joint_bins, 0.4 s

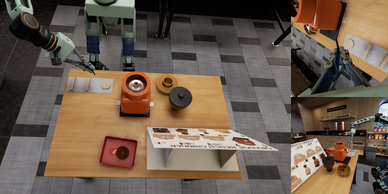R joints 64 64 75 93 -27 68 -23, 519 -19 175, -5 57 -82, 53 -68 -51, 4. Torso joints 315. Base. Camera 1004 183 850, -46 6 -89, -1 100 8

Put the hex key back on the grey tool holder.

114 125 122 128 96 139 101 0 128 128 128 128
